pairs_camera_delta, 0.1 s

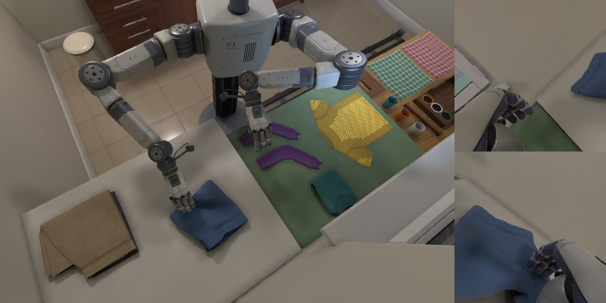R -156 187 847, 14 65 75, 42 64 -64, 66, tips 15 7 125, 21 87 126, 4 88 125, -13 88 122, -28 89 109. L 107 -41 824, 9 70 71, -25 -67 70, 73, tips 15 -3 125, 21 -90 126, 4 -92 125, -12 -92 122, -27 -91 109. Base. Camera 914, 3 -37 -93

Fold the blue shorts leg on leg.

R: position x=-6 y=-9 z=-13 rotation rx=-2.3 ry=+1.5 rz=+0.9 grip=+2 thumb thumb_x=+0 thumb_y=-1 thumb_z=+0 index index_x=+0 index_y=+2 index_z=+0 middle middle_x=+0 middle_y=+1 middle_z=+0 ring ring_x=+0 ring_y=+2 ring_z=+0 little little_x=+0 little_y=+2 little_z=-1 | L: position x=-25 y=+12 z=+1 rotation rx=-3.3 ry=+1.1 rz=+0.5 grip=-3 thumb thumb_x=+0 thumb_y=-3 thumb_z=+0 index index_x=+0 index_y=+1 index_z=+0 middle middle_x=+0 middle_y=+1 middle_z=+0 ring ring_x=+0 ring_y=+0 ring_z=+0 little little_x=-1 little_y=-2 little_z=-1 | base forward=+0 left=+0 turn_left=+0.0
